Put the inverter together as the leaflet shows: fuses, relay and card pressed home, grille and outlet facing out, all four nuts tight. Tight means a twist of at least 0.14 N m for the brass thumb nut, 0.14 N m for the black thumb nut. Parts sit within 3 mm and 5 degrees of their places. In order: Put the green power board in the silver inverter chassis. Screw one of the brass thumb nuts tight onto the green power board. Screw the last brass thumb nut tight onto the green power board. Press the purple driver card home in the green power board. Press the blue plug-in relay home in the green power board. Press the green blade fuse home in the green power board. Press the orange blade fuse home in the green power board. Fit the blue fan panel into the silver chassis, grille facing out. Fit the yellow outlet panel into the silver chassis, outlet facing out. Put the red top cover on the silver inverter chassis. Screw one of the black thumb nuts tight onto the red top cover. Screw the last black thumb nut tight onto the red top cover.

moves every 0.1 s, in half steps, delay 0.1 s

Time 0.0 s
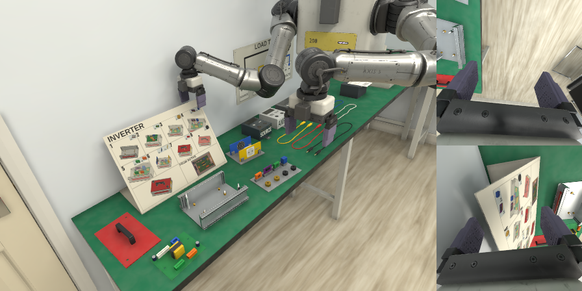C531 R466606514500600500569500428094e541591513 L550594408500600500569500428094e631557412

hold
R500498500 L500496500
R500490500e500490500 L500490500e500490500
R500478500e500478500 L500478500e500478500
R500466500e500466500 L500468500e500468500
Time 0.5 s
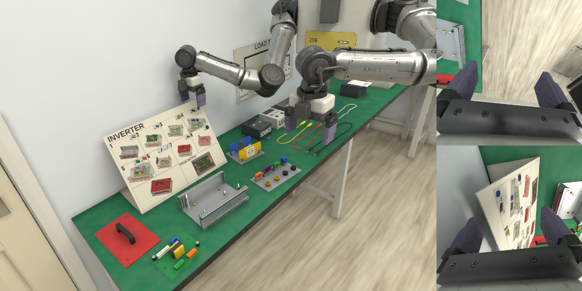C531 R466605514500600500569500428094e541590513 L550593408500600500569500428094e631556412

R500460500e500460500 L500460500e500460500
R500452500e498454498 L500452500e500454500
R500448498e498454498 L500448500e498454500
R500452498e498456500 L500452500e498456500
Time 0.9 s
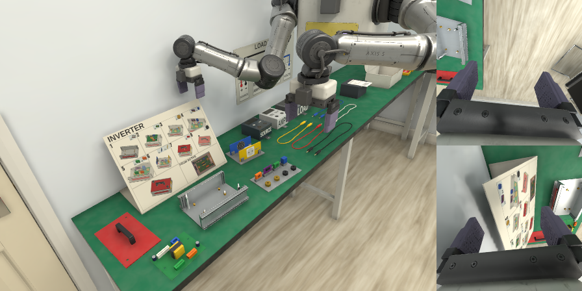C531 R466595514500600500569500428094e541582513 L550583408500600500569500428094e631548412

R500456500e498456500 L500454500e498456500
R500458502e500456500 L500458500e500456500
R500456500e500456500 L500458500e500456500
R500456500e500456500 L500456500e500456500
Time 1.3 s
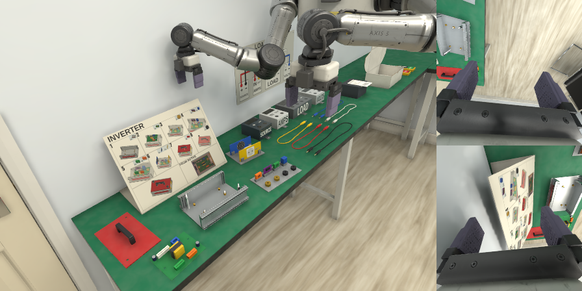C531 R465585514500600500569500428094e541572513 L550573408500600500569500428094e631538412

R500456500e500456500 L500456500e500456500
R500460500e500458500 L500460500e500458500
R500460500e500458500 L500460500e500458500
R500458500e500458500 L500458500e500458500
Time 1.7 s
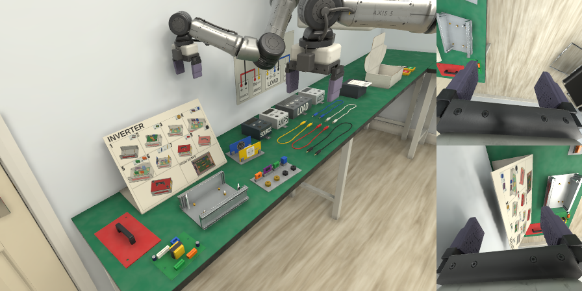C531 R465576514500600500569500428094e541563513 L550564408500600500569500428094e631528412

R500456500e500458500 L500456500e500458500
R500458500e500460500 L500458500e500458500
R500460500e500460500 L500460500e500460500
R500462500e500460500 L500462500e500460500
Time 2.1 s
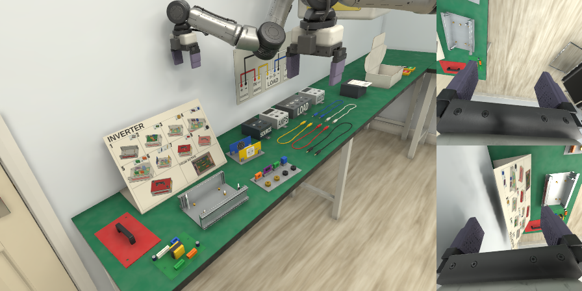C531 R466567514500600500569500428094e541554513 L550555408500600500569500428094e631519412

R500462500e500460500 L500462500e500460500
R500462500e502460500 L500462500e500460500
R500460500e500460500 L500458498e500460500
R500460500e500460500 L500460500e500462500
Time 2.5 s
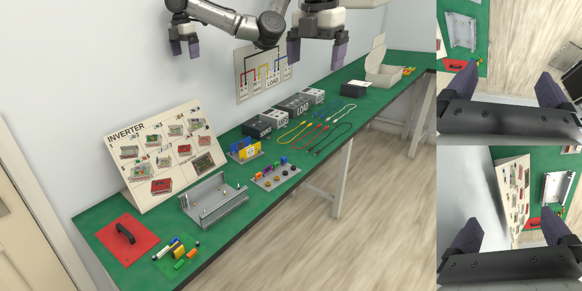C531 R465558514500600500569500428094e541545513 L550546408500600500569500428094e631511412

R500466500e502464502 L500466500e500464500
R500478500e504470501 L500478500e500470500
R500490500e502484502 L500490500e500484500
hold
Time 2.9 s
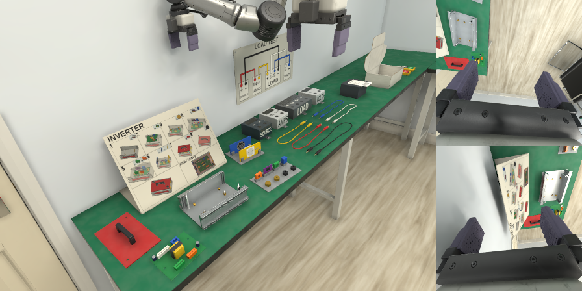C531 R465552514500600500569500428094e541537513 L550540407500600500569500428094e631503412

hold
hold
hold
L503500504500500500460
L515514515500506500460
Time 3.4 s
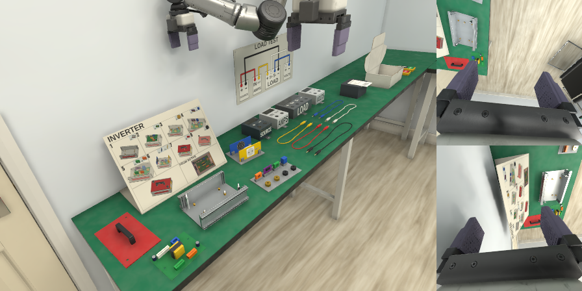C531 R465552514500600500569500428094e541537513 L550540408500600500569500428094e631503412

L534530528500512500460
L551548545500518500500
L564558557500522500500
L569564562500524500462
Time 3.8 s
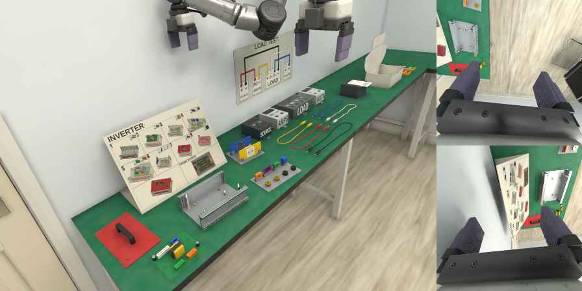C531 R465552514500600500569500428094e541537513 L556546414500600500563500422084e638506412

L569564562502524500500
L569564562502526500500e557520502
L569564562500526500500
L568562560500524500500
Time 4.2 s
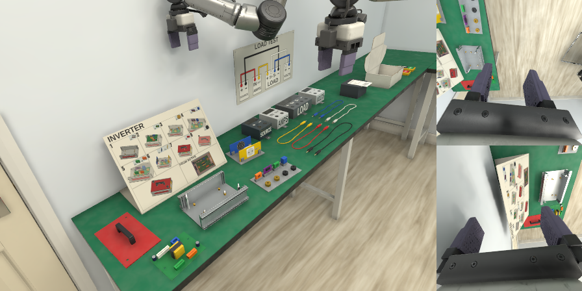C531 R465552514500600500569500428094e541536513 L571560427500600500548500412048e651512412

L569564562502524498500
L569564562502524498500
L569564562500524500500
L568562560500524500500
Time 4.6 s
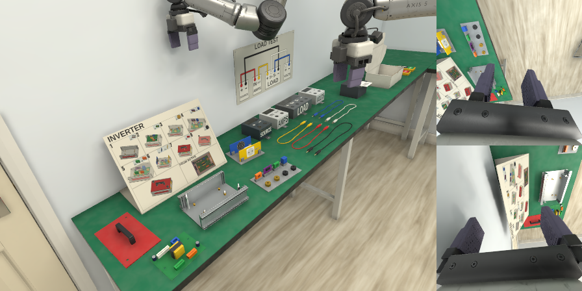C531 R465552514500600500569500428094e541536513 L585574441500600500531500405046e662518414

L568562560500524500500
L569564562500524500500
L569564562500524500500e532522516
L569564562502526500500
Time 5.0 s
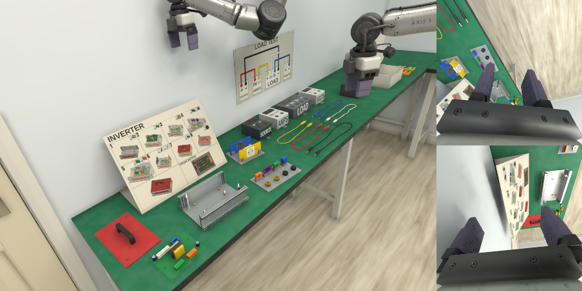C531 R465552514500600500569500428094e541536513 L600588454500600499513499401046e671524417

L568562560502526500500
L569562562500524500500
L567562563500524500500
L567564563500524500500
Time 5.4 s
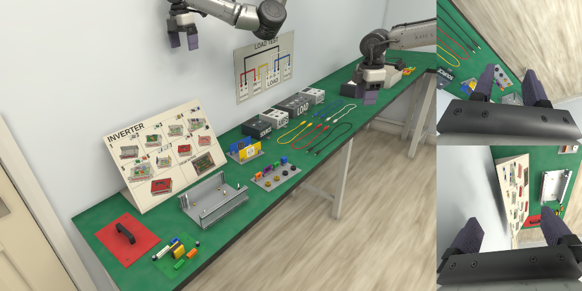C531 R465552514500600500569500428094e541536513 L615601468500600500494500400046e677529422

L568564560500524500500e517532523
L569564562500524500500
L568562560500524500500
L569562562500524500500
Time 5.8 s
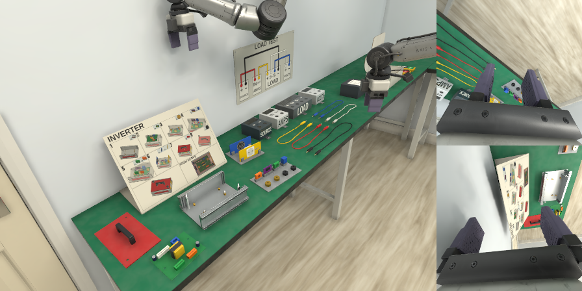C531 R465552514500600500569500428094e541536513 L629616482500600500476500403046e681537427

L569562562500524500500
L569564562500524498500
L569564562500524498500e503540536
L569562562500524500500e501540536
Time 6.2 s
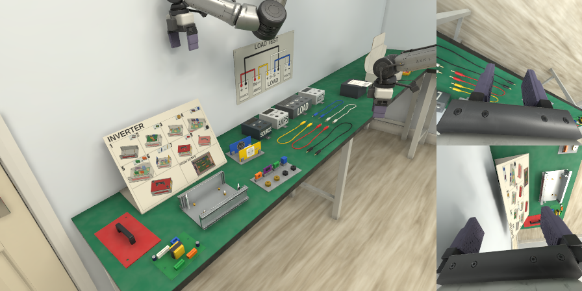C531 R465552514500600500569500428094e541536513 L644629495500600500459500409046e685546435

L568562560500524500500
L566562561500524500500
L561556556500522500500
L547542542502518500500
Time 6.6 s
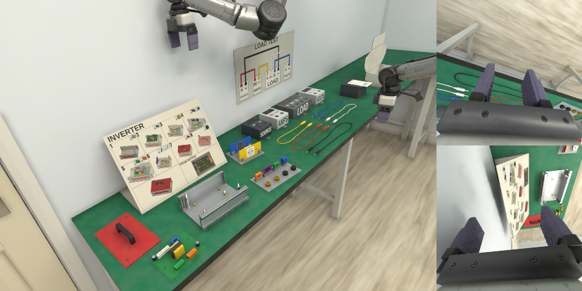C531 R465552514500600500569500428094e541536513 L659643509500600500443500418046e685555444

L531528527500512500500
L515514514500506500500
hold
hold
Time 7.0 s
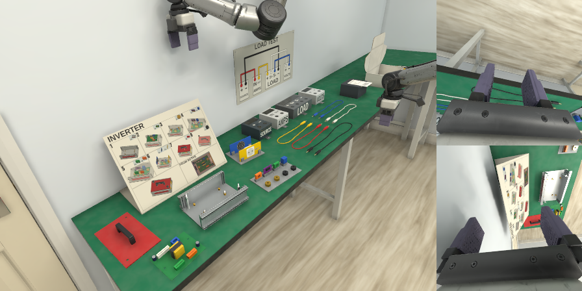C531 R465552514500600500569500428094e541536513 L666650516500600500435500424046e686559450

hold
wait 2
R498498500500500502500
R496496499501500506500e501508506
R493494497504500509500e500516510
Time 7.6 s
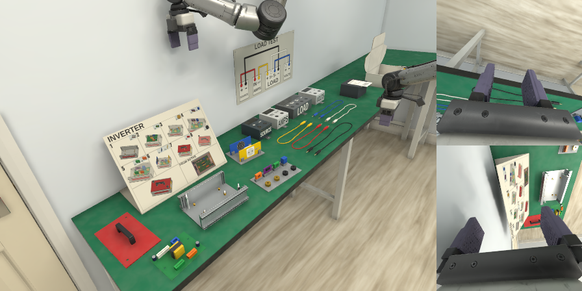C531 R465552514500600500569500428094e541536513 L666650516500600500435500424046e686559450

R493494497504498511500e501520514
R493492495505498513500e501522516
R492490491505498515500e499524518
R493492487506496519500e502530522
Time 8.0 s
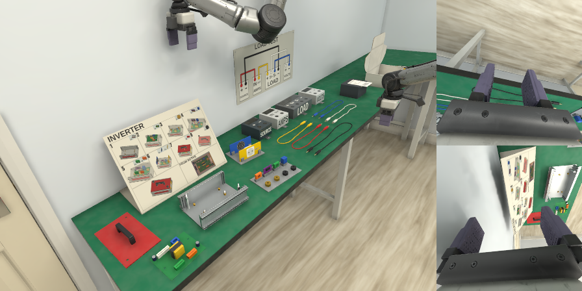C531 R464550513491600503569508428094e541540516 L666650516500600500435500424046e686559450

R497490482508494521500e503534526
R502492477508492521500e504536530
R509496470506488521500e506540533
R516502465506486521500e509542537
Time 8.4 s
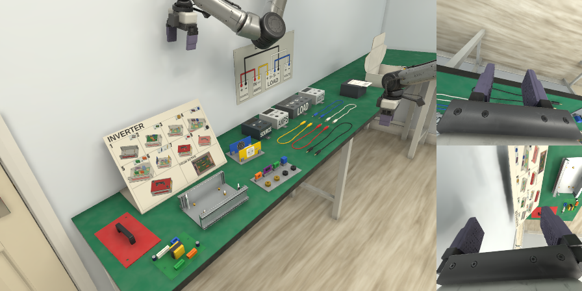C531 R463548509476597507570522432094e542547521 L666650516500600500435500424046e686559450

R526510456506484521500e512544541
R536516451506480521500e514546544
R549526446506476519500e517546548
R563536444505474515500e520546551
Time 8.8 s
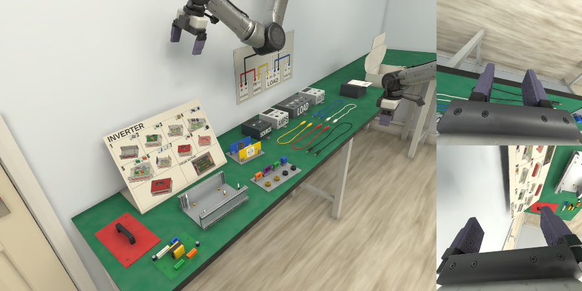C531 R469550500460591508573537442094e544557530 L666650516500600500435500424046e686559450

R577548443507470513500e520546555
R593560444506468509500e523546559
R608570447505466505500e526542560
R622580455506464501500e528540564
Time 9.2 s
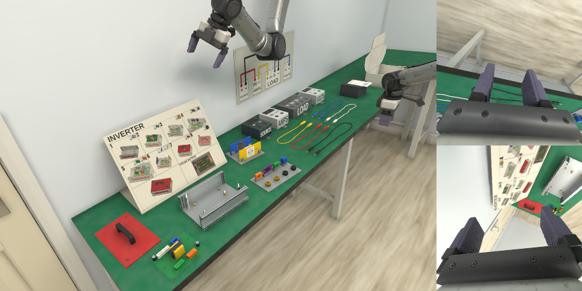C531 R485560488449586502579547461094e548567541 L666650516500600500435500424046e686559450

R636588466506462497500e531538566
R649594480507462493500e533536567
R658598495508462488500e533530567
R665598510509464484500e533526569
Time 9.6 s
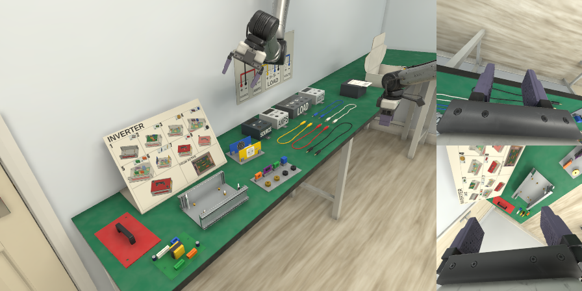C531 R514578481451587492587548486094e555575555 L666650516500600500435500424046e686559450

R670594527509466482500e533522567
R671588541510466480500e533520567
R667580554510468478500e531516566
R663570565512472475500e530512562
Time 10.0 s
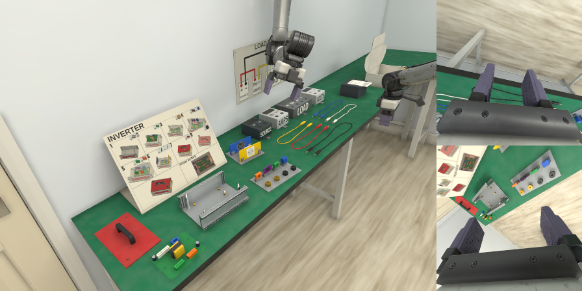C531 R550598486464593488592537513094e562580570 L666650516500600500435500424046e686559450

R654560573512474477500e527508558
R640548576512476477500e524506554
R627538578512478477500e521504549
R614528576510482480500e521502545
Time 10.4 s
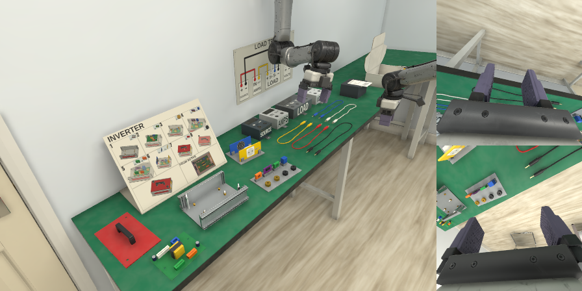C531 R584612502482598491592520534094e568582583 L666650516500600500435500424046e686559450

R598520569509484484500e517500537
R580514560510486486500e514498530
R563510551508490488500e511498524
R546506538506494491500e508500519
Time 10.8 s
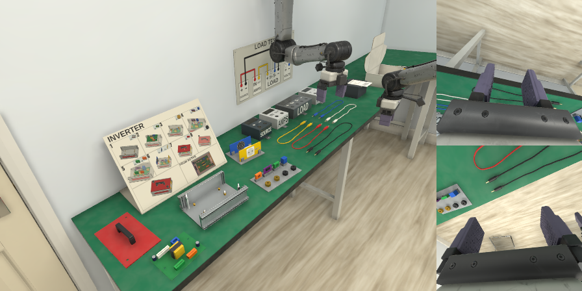C531 R606617518495600497588506546094e571582591 L666650516500600500435500424046e686559450

R529504525505496493500
R512502510
R502500502
hold
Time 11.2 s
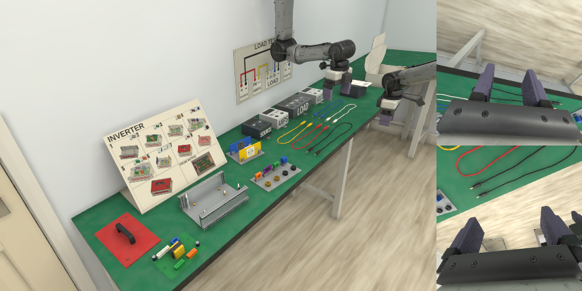C531 R613618524500600500587500549094e573582594 L666650516500600500435500424046e686559450

hold
B501500499
B504500494
B508500488
B512500481
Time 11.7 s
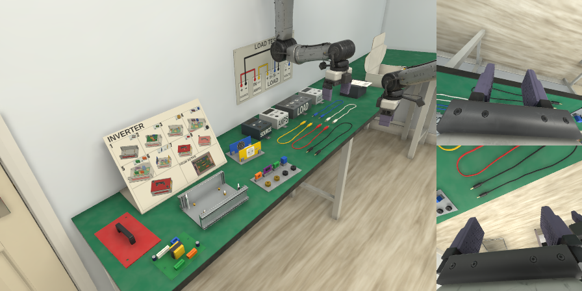C531 R612618523500600500588500548094e573582594 L665650515500600500434500425046e685559449

B516500474
B521500468
B525501462
B530502457
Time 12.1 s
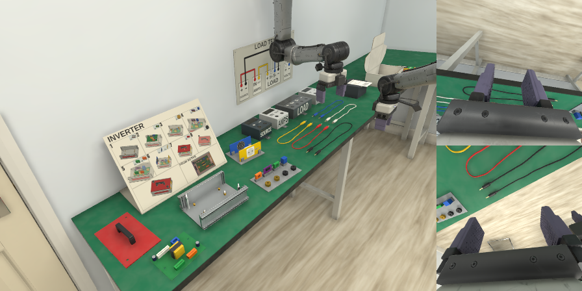C531 R604618519500600500591500541094e571582593 L656650506500600500428500430046e672559440

B535504451
B539506446
B544507441
B548510437
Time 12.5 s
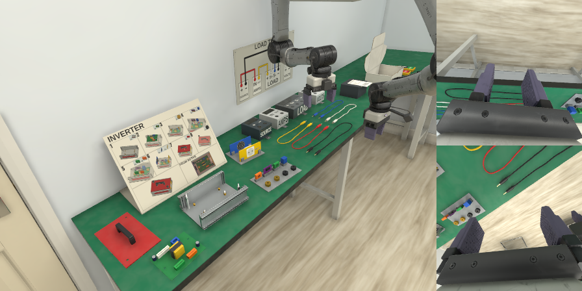C531 R588618510500600500596500527094e568582589 L638650489500600500418500442046e646559423

B552514432
B555517428
B558522425
B560527423
